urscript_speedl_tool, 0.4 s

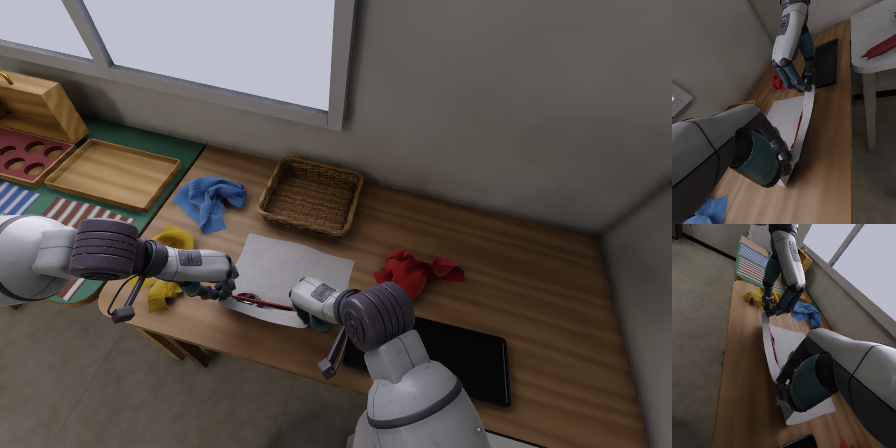R -3 688 236, 0 100 -1, -69 1 72, 0, tips 22 51 151, 29 68 154, 6 64 152. L -212 686 290, 1 100 0, -91 1 -41, 0, tips 21 -52 151, 29 -69 154, 6 -64 152. Base. Camera 777, 6 81 58, 100 -7 0

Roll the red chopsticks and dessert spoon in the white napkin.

speedl(in_tool([-0.011, 0.009, -0.007, 0.00, 0.00, 0.00]), a=5) # right
rq_move(255) # right
set_thumb([0.000, 0.000, 0.000]) # right
set_index([0.000, 0.000, 0.000]) # right
set_middle([0.000, 0.000, 0.000]) # right
speedl(in_tool([-0.011, -0.010, -0.006, 0.00, 0.00, 0.00]), a=5) # left
rq_move(255) # left
set_thumb([0.000, 0.000, 0.000]) # left
set_index([0.000, 0.000, 0.000]) # left
set_middle([0.000, 0.000, 0.000]) # left
set_base([0.000, 0.000, 0.000])
